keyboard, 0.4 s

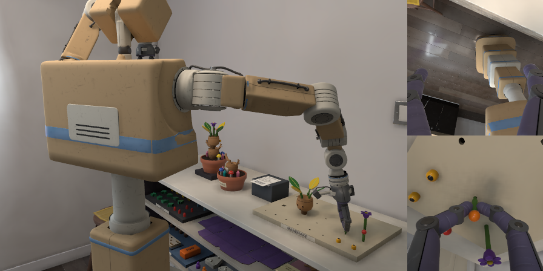R 461 517 1030, 20 98 -3, 13 0 99, 3, tips 0 -11 145, 0 9 146. L -243 60 1463, 0 100 0, 86 0 -51, 126, tips 0 75 146, 0 -74 147. Base. Camera 565, 0 20 98, 100 1 0

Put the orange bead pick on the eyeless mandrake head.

R> a2 r62 w1 q4 x3
